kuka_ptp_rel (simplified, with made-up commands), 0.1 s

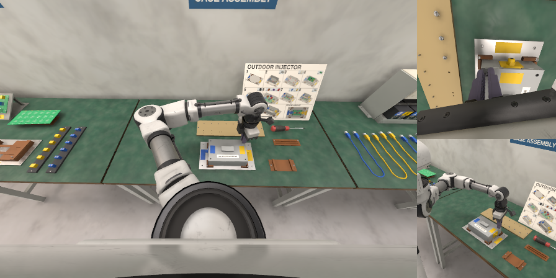R joints -36 84 92 119 -84 -91 -7, 628 -171 73, 0 -1 -100, -97 -25 1, 8. Torso joints 649. Base. Head 0 55. Camera 242 0 630, 57 0 -82, 0 -100 0

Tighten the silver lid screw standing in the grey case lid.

PTP_REL {A1 0.02, A2 0.77, A3 0.53, A4 0.10, A5 -0.34, A6 0.84, A7 11.90}
GRIP(5.3)
